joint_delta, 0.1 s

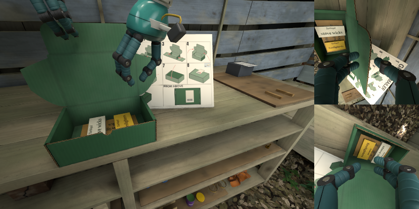R joints 81 53 -62 103 85 -76 -50, 490 -88 963, 16 27 -95, -45 88 17, 26, tips 0 -20 143, 12 22 145, -12 22 145. L joints 84 35 -42 81 66 -91 -128, 602 45 1066, 37 -24 -90, 92 0 38, 30, tips 0 24 146, 12 -23 146, -12 -23 147. Torso joints 480. Base. Head -20 30. Camera 193 -32 1059, 81 -30 -50, -34 -94 0

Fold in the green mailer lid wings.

R473549540465562526266510t500493503i500503501m500503501 L500501501501500501500501i500500500m500500500
